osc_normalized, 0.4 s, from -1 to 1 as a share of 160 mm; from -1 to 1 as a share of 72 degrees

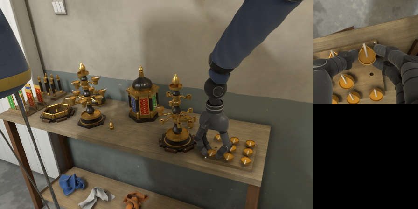R 653 -395 39, 0 -1 -100, 0 100 -1, 27, tips 0 -25 177, 15 24 178, -15 25 178. Camera -69 -799 643, 65 62 -44, 67 -74 -6

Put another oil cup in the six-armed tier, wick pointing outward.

[0.002, 0.000, 0.028, 0.000, 0.000, 0.000, 0.88, 0.000, 0.080, -0.027, 0.000, -0.066, -0.021, 0.000, -0.066, -0.021]
